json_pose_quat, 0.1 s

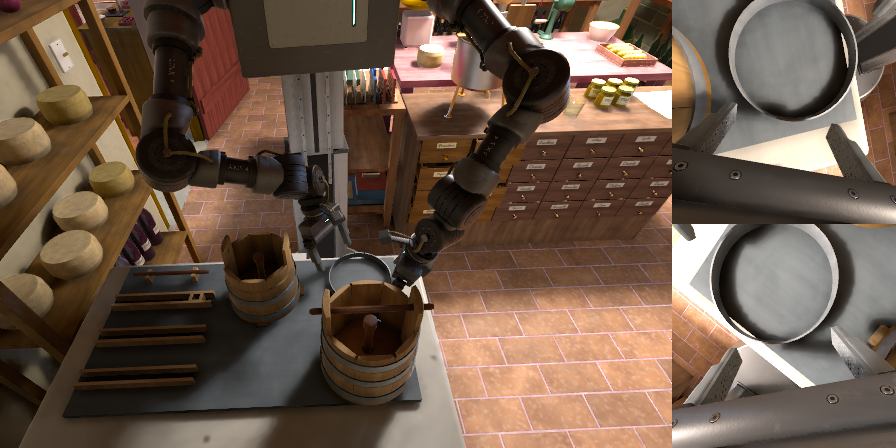R 358 -10 63, 28 26 -93, 69 -73 0, 102. L 462 118 63, -20 -32 -93, -85 53 0, 102. Base. Camera 973 -92 774, -71 10 -70, 16 99 -1
{"right": {"position": [0.358, -0.010, 0.063], "rotation": [0.071, -0.912, -0.363, -0.179], "gripper": 0.102}, "left": {"position": [0.462, 0.118, 0.063], "rotation": [0.167, 0.477, -0.858, 0.092], "gripper": 0.102}, "base": [0.000, 0.000, 0.000]}

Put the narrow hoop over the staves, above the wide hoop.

{"right": {"position": [0.360, -0.009, 0.055]}, "left": {"position": [0.462, 0.118, 0.056]}}
